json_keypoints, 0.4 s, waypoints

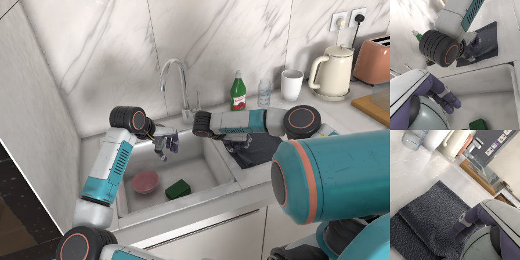R 615 -51 937, -1 -20 -98, 1 -98 20, 33, tips 15 24 122, 24 71 123, 7 72 123, -9 32 78, -18 32 70. L 545 229 1068, 0 0 -100, -58 81 0, 33, tips 15 -24 122, 21 -71 123, 5 -71 122, -13 -72 119, -27 -74 108. Camera -125 307 1653, 77 -20 -60, -31 -95 -9
{"right": {"points": [615.9, -27.0, 1054.8, 615.0, -25.1, 931.9, 615.6, -76.6, 942.3], "thumb": [15.1, 23.8, 122.1], "index": [23.8, 71.1, 123.3], "middle": [6.8, 71.6, 123.4], "ring": [-9.0, 31.5, 78.4], "little": [-18.2, 32.4, 70.2]}, "left": {"points": [545.4, 228.7, 1188.5, 529.8, 250.0, 1068.5, 560.3, 207.2, 1068.5], "thumb": [14.9, -23.6, 121.8], "index": [20.7, -71.2, 123.1], "middle": [4.6, -71.3, 122.4], "ring": [-12.8, -71.8, 119.2], "little": [-27.2, -73.6, 107.7]}}

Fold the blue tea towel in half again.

{"right": {"points": [616.6, -31.6, 1080.9, 615.0, -27.8, 957.7, 616.9, -82.7, 968.7], "thumb": [15.2, 21.8, 122.2], "index": [23.8, 73.1, 123.3], "middle": [6.8, 73.1, 123.4], "ring": [-9.2, 31.6, 77.8], "little": [-17.8, 32.6, 70.7]}, "left": {"points": [545.4, 228.7, 1188.5, 529.8, 250.0, 1068.5, 560.3, 207.2, 1068.4], "thumb": [15.4, -24.1, 121.3], "index": [20.7, -71.9, 122.3], "little": [-27.2, -73.8, 108.1]}}
